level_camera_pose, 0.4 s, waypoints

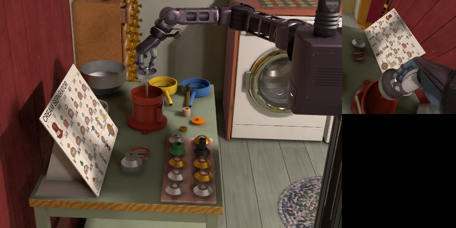R -79 661 1661, 0 100 0, -88 -1 -47, 9, tips 13 28 104, 21 49 105, 5 50 105, -8 36 47, -18 35 43. Base. Camera 892, 1 45 89, 100 -2 0
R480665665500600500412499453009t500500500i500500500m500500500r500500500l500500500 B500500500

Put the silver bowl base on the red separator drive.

R480667673500600499411499454000t502513496i498493497m500495497r500499500
